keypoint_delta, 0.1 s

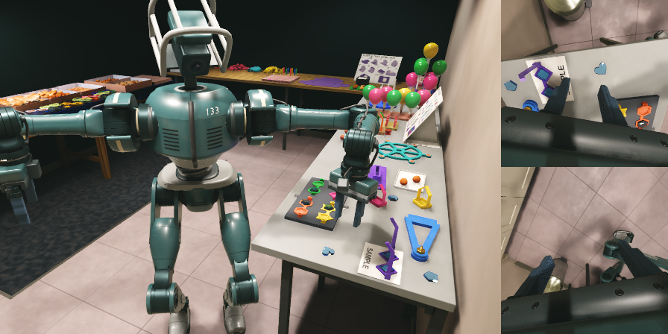R -521 430 687, 0 100 0, -38 0 93, 100. L 256 493 750, 0 100 0, -69 0 72, 44. Base. Camera 1349, 0 42 91, 100 -1 0

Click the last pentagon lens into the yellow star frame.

L553484504488501483514501518 B500500500
